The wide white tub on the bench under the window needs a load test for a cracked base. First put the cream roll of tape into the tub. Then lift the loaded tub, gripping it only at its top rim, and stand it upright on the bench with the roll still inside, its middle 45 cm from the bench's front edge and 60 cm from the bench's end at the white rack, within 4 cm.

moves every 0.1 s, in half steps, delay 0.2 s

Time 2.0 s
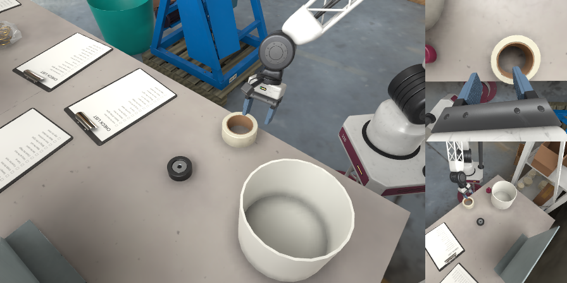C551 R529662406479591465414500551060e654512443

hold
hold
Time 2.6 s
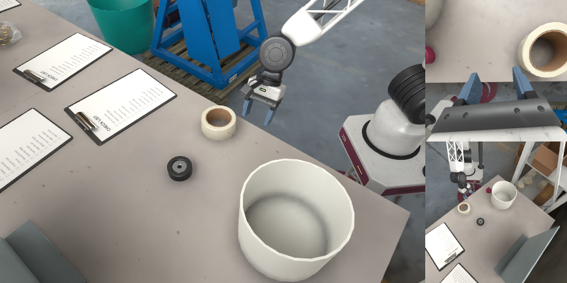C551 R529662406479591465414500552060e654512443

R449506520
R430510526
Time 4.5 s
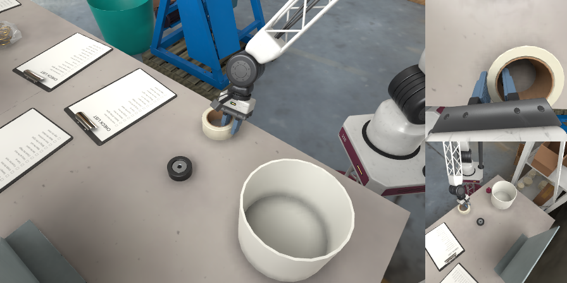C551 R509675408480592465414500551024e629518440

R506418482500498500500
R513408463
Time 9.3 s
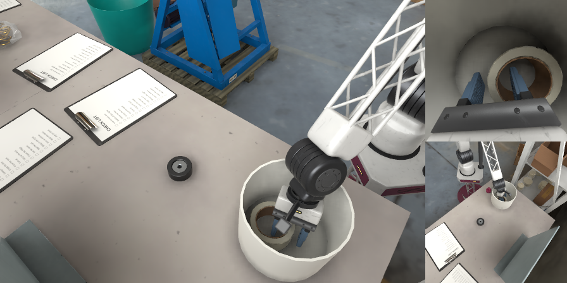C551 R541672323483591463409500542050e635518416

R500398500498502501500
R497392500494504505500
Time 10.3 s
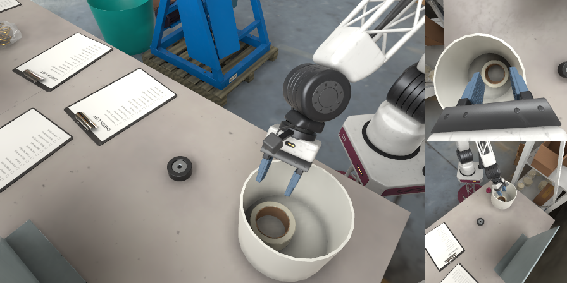C551 R526633335468579448415500552050e653511434

R488500510
hold
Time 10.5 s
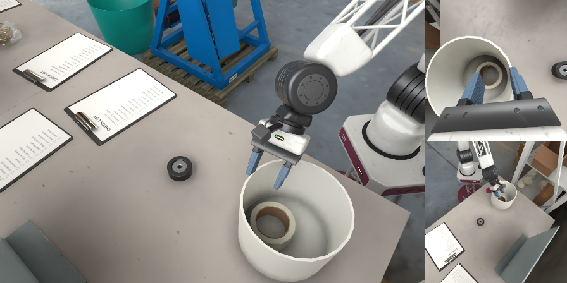C551 R523633338467579447415500553050e652512435

hold
hold
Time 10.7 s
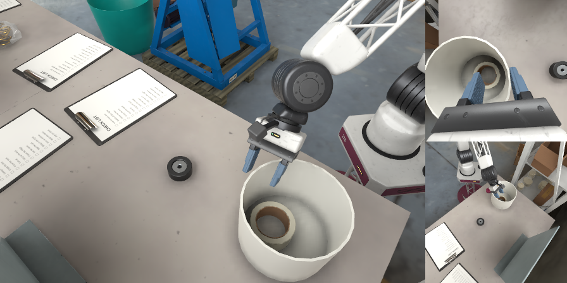C551 R522633338467579448415500553050e652512434

hold
R491504508
R483510514
R479526513
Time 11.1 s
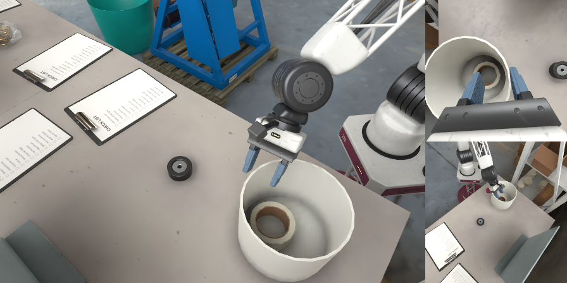C551 R522633338467579448415500553050e651512434

R480544507498500501500
R483554499
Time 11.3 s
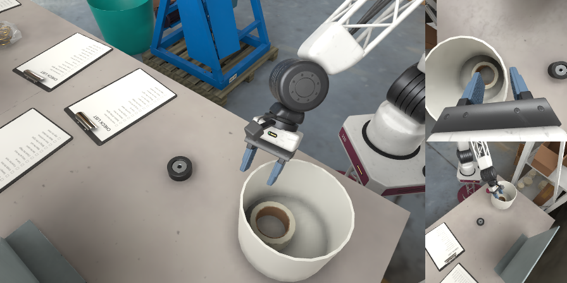C551 R520634340467579448415500553050e649512434

R489552493500500500460
R496540493500500500460
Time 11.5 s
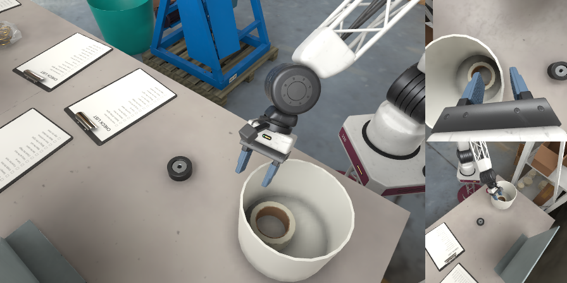C551 R518640340467578447415500553050e646514432

R499524496500500500460
R499512498
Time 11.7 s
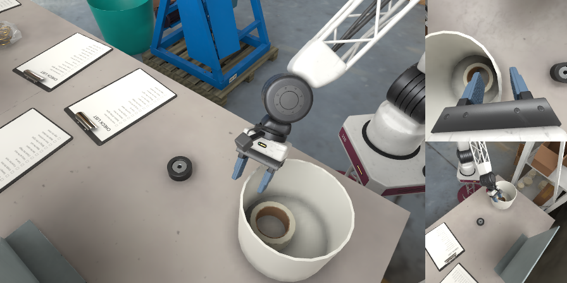C551 R517645339467578447415500553050e643515430

hold
R500500500500500500465
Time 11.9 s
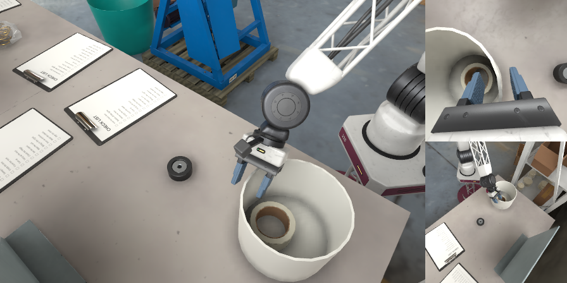C551 R517647339467578447415500552042e642516429

hold
hold
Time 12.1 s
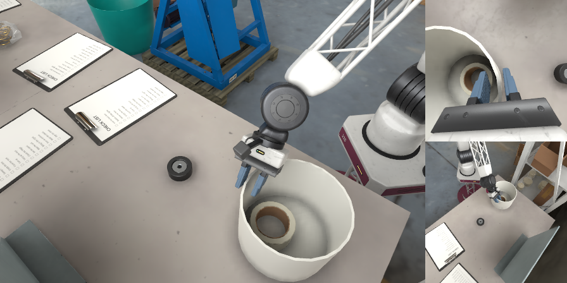C551 R517647339467578447415500552021e642516429

hold
hold
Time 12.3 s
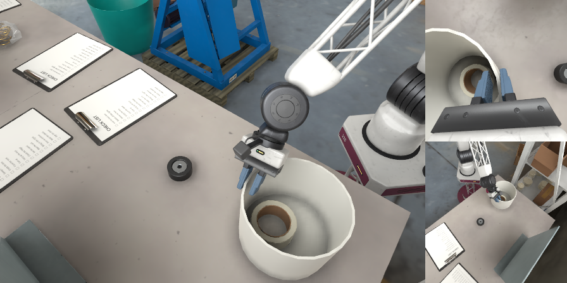C551 R517647339467578447415500552018e642516429

R500484500
R500466500
R496440501
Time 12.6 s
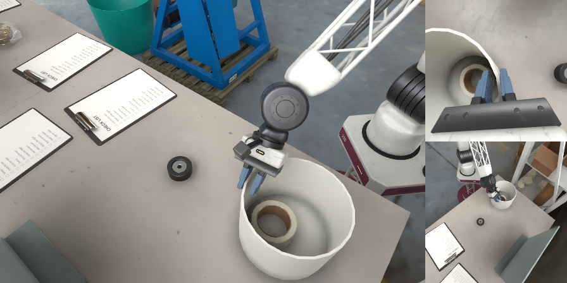C551 R517647339467579448415499552018e642516430

R488420505
R468426509
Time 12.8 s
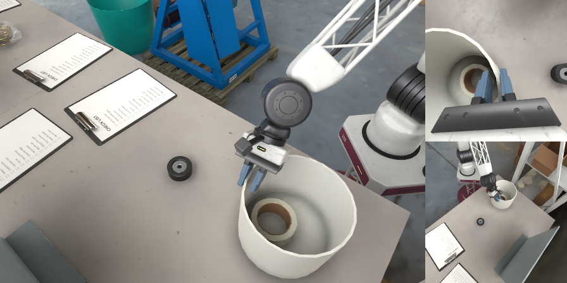C551 R516641339467579448415498552018e645514431

R454450513
R458476512
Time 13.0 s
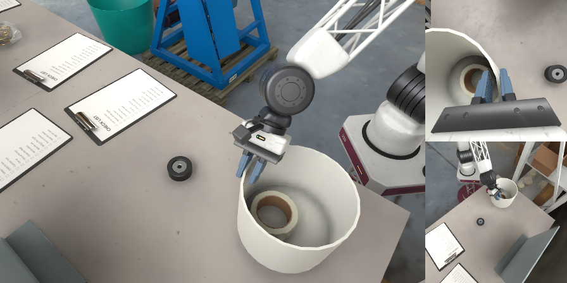C551 R513633340467579448415499552018e646512432

R470490508
R485496505
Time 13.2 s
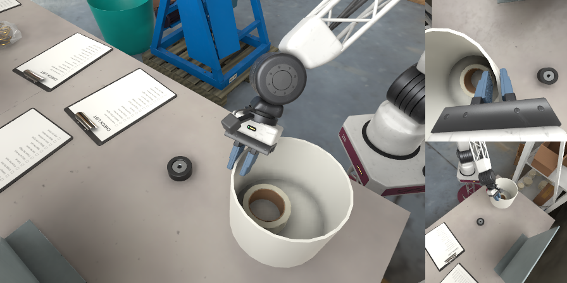C551 R509630341467578448415499552018e644512432

hold
R500496500497500497500
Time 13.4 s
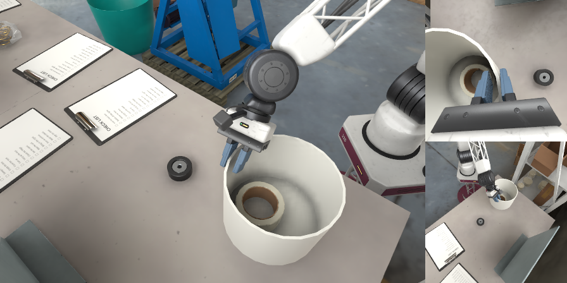C551 R507630342466578448415498552018e643513432

R502498499
hold
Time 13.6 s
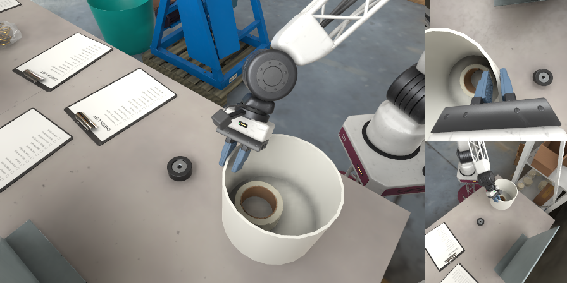C551 R507630342467578448415499552018e643513432

R500498500497500497500
R500498500
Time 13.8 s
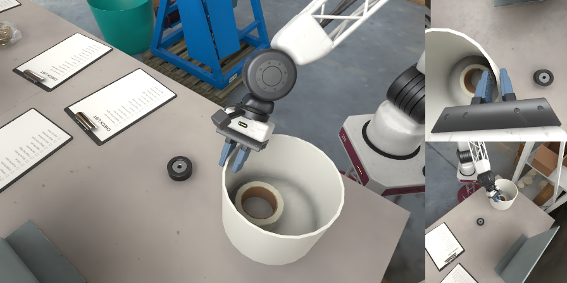C551 R507630342467578447415499552018e643513432

R494498502
R481494506
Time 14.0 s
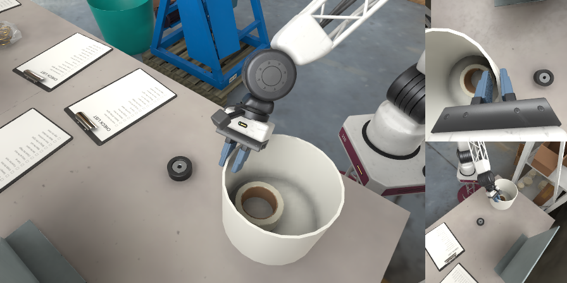C551 R507630342467578447415500552018e643513432

R458490512497502497500
R430486520497506497500
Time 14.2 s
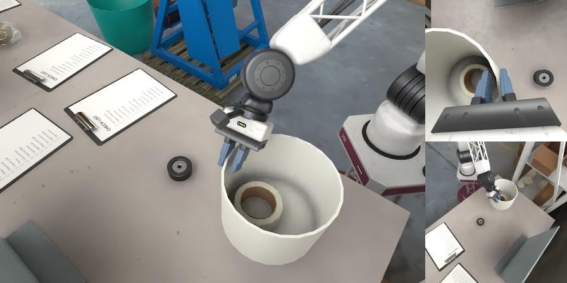C551 R505630342467578447415500552018e642513431

R410484527499508498500
R401482529499512498500
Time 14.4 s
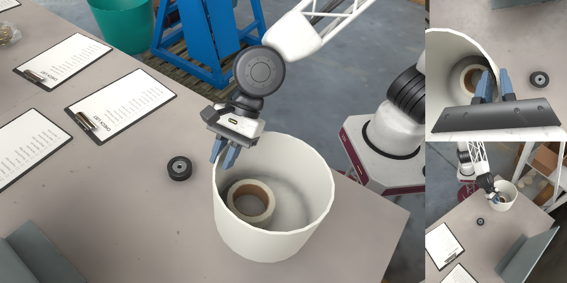C551 R498629344467578447416500554018e638514430

R397484530499514498500
R397486530499514498500
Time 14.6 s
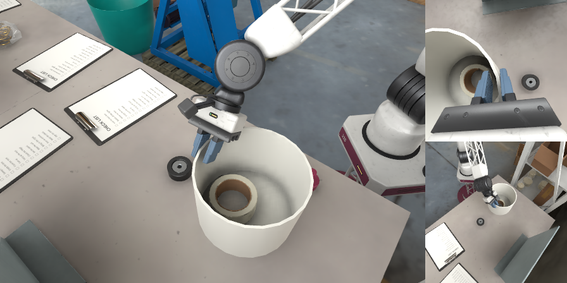C551 R487627347464578449418500557018e632515429

R397486530497516497500
R397488530497516497500
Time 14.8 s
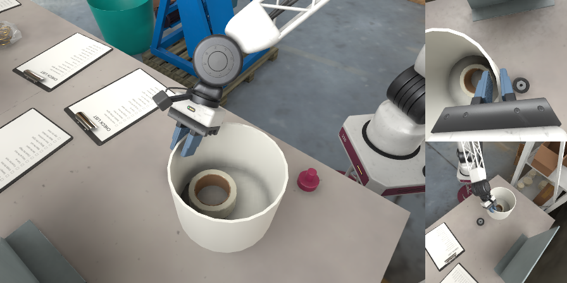C551 R476625350462578451421500561018e625516427

R395492532499514498500
R396494529499514498500
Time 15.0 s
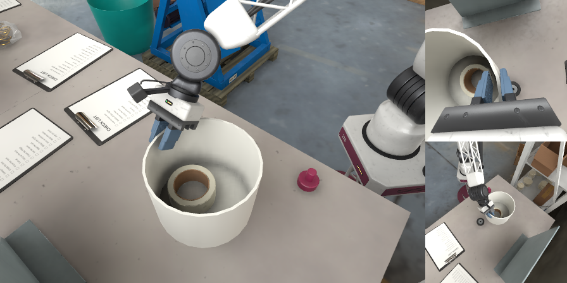C551 R465624353459578453425500566018e618518426

R394496530497516497500
R397498530497516497500
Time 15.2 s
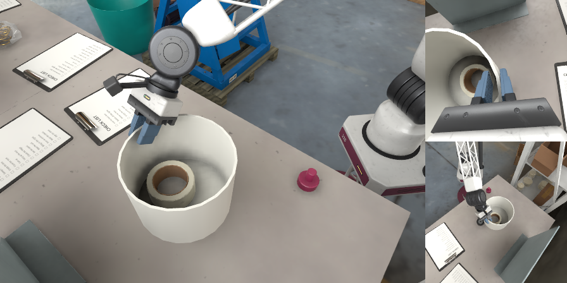C551 R453624357457578456428500570018e610520425

R397500530499514498500
R400502528499512498500
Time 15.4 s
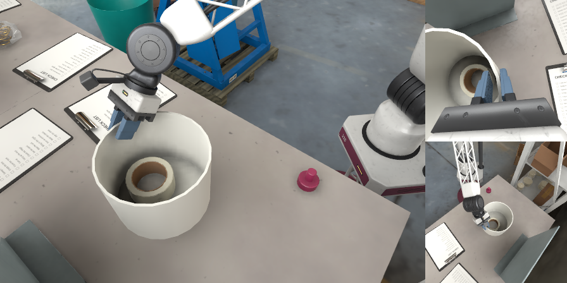C551 R442624360455579458433500574018e602523424

R411516526497510500500
R426532521
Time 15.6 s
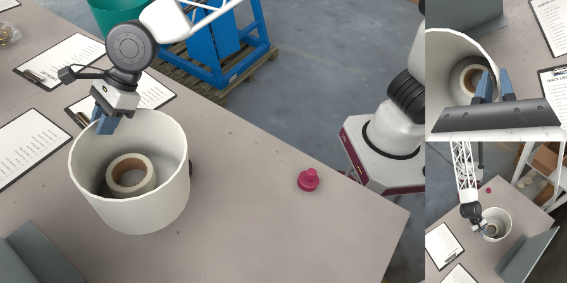C551 R431624363453579460436500577018e594527424

R446556514
R468574509497500497500
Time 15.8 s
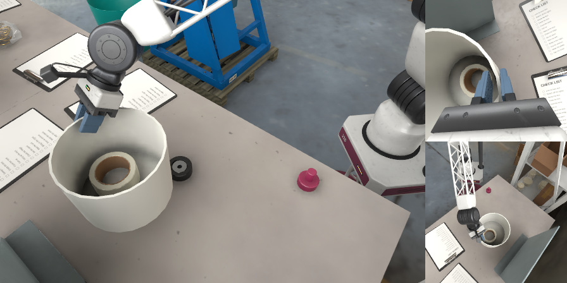C551 R423628365451578461438500578018e588531423

R485576505
R496562501
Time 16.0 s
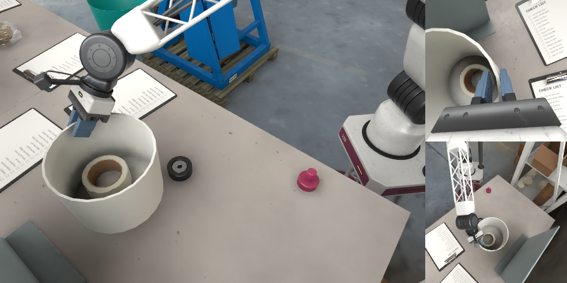C551 R419636366451578461438500578018e582534423

R500542500
R500526500
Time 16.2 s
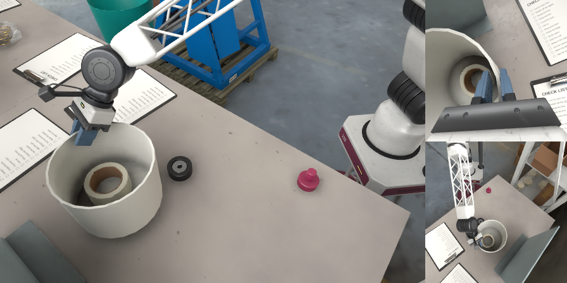C551 R418643366451578461438500578018e579537422

R500518500500500500532
R502510499
